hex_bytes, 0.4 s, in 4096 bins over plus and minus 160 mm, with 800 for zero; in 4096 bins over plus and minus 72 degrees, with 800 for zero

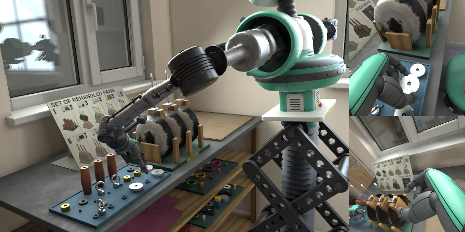R 186 107 1472, -50 47 -72, -82 0 57, 21, tips 14 22 125, 15 72 126, 6 43 74, -10 40 66, -22 39 59. L -123 423 994, 42 91 3, 8 0 -100, 24, tips 16 -19 124, 16 -72 125, 6 -44 64, -10 -41 57, -21 -40 52. Base. Camera 490, -1 25 97, 100 6 0

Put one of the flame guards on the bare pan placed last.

800800800800800800C81800800800800800800800800800800800800800800800A067C53FC7BA7FD89DE838008008008008008008007F37FA7F47F77F77FB7F47F4800800800
